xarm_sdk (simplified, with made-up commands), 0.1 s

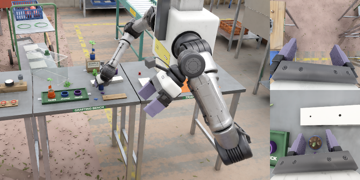R 299 -501 42, 19 -60 -78, -95 -30 0, 56. L 301 482 527, 70 -1 -71, -9 -99 -7, 94. Camera 547 1211 1020, -23 -83 -51, -97 24 5
right.set_servo_cartesian([299.0, -501.3, 41.7, -179.8, -39.0, -72.7])
right.set_gripper_position(506)
left.set_servo_cartesian([300.7, 481.6, 527.4, -174.2, -44.2, -9.4])
left.set_gripper_position(850)

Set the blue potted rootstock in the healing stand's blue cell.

right.set_servo_cartesian([299.5, -500.9, 41.5, -179.8, -39.0, -72.7])
right.set_gripper_position(289)
left.set_servo_cartesian([300.8, 481.7, 527.5, -174.2, -44.2, -9.4])
